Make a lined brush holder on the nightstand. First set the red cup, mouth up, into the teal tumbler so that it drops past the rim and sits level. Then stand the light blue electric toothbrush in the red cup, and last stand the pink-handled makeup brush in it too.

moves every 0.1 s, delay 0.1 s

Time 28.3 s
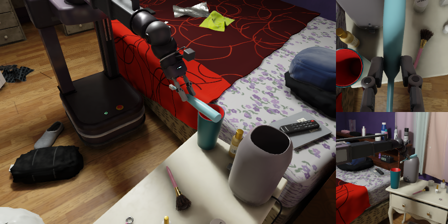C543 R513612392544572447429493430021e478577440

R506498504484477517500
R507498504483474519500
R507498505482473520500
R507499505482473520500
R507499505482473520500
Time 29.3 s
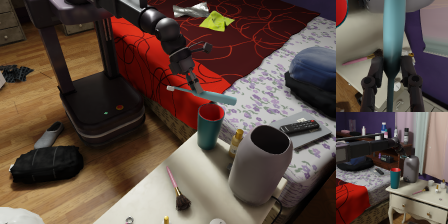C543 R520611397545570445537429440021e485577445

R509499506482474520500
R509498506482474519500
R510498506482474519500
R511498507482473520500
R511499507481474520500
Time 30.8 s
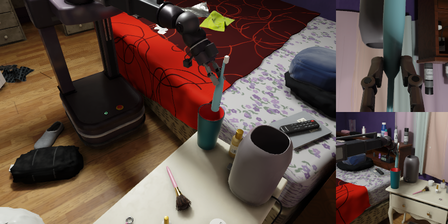C543 R538610408549567444569509572021e498577454

hold
hold
R500503500e500504500
R500510500e500510500
R500518500e500518500
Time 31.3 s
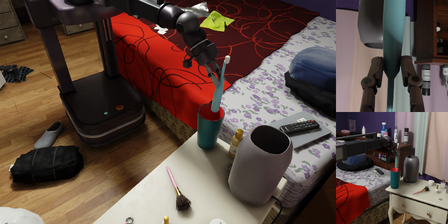C543 R538611408549567444569509572021e498579454

R500524500e501522500
R500528500e502523498
R500528500e501522499
R500527500e501522499
R499526500e500522500
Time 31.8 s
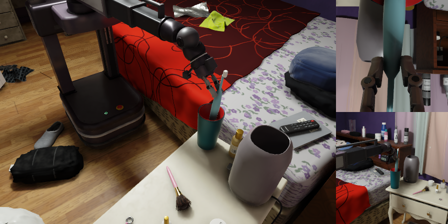C543 R538624408548568445569509572021e498591454

R499526500e500522500
R500525500e500522500
R500526500e501522500
R500525500e500522500
R500522500e499522501
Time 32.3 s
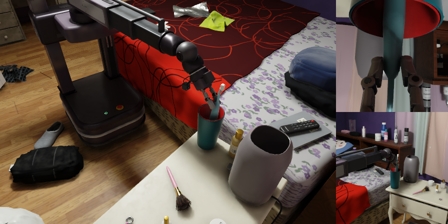C543 R538637408548568445569509572021e498604454

R500517500e498520502
R500509501e499511502
hold
hold
hold
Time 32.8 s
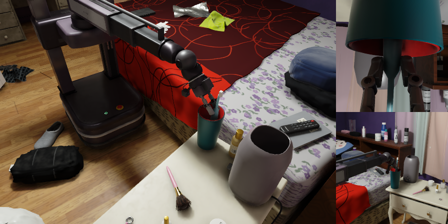C543 R538641408549567444569509572021e498609454

hold
R500500500500500500512
hold
hold
hold
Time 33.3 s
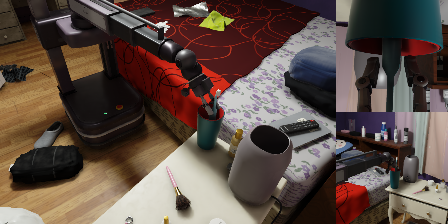C543 R538641408549567445569509572033e498609454

hold
hold
hold
R499499500
R495496504497500498500
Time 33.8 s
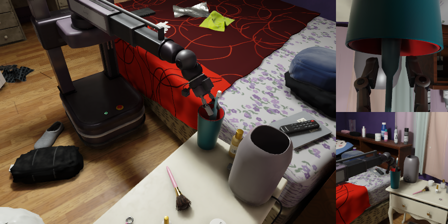C543 R538641408549567444569509572033e498609454

R489491510495501495500
R479487516494501493500
R468488518495502493500
R456502510503506499500
R450518498513509505513
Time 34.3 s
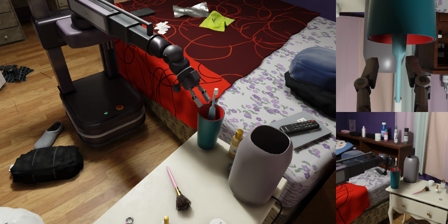C543 R524638415551560439573507568033e483609464

R455531480522510511500
R464537466529511516500
R474536453532511518500
R480530446533511518500
R487521441532511518500
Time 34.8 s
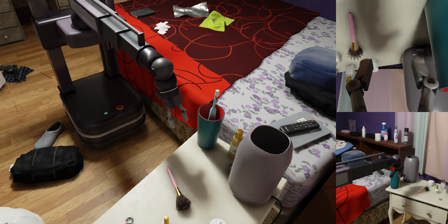C543 R505654397522593471585497553046e482609433

R493513439531510517500
R499506437529509515500
R502500437526508514500
R505496442521507512500
R505493449517505510500
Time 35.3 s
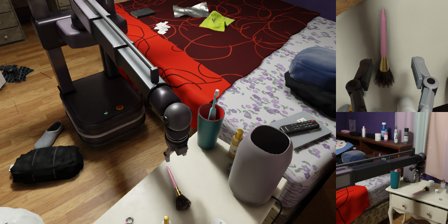C543 R504657364496598518593497537046e496609378

R505493461513504507500
R504494473508503505500
R502496486504501503500
R501499496
hold
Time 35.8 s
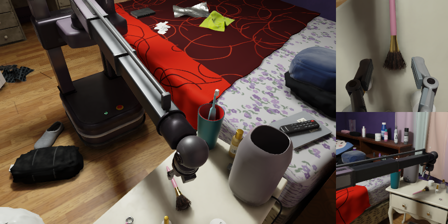C543 R506655352489594532594500533046e501609359

hold
hold
R500505500e500505500
R500513500e500513500
R500521500e500520501
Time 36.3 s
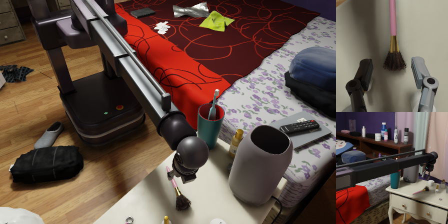C543 R506657352489594532594500533046e501611359

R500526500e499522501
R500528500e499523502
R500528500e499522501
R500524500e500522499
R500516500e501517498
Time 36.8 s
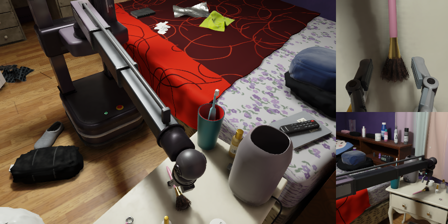C543 R506670352489594531594500533046e501624360

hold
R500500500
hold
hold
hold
